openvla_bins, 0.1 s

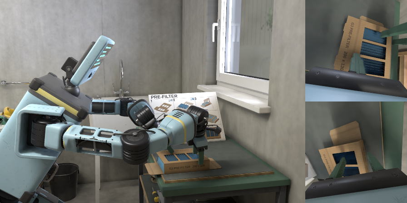R 198 239 1257, 9 88 47, 19 45 -87, 64. L 85 228 1347, 59 79 16, 19 6 -98, 0. Base. Camera 1294, -1 -98 -17

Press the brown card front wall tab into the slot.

127 132 130 128 128 128 140 128 128 128 128 128 128 0 128 128 128
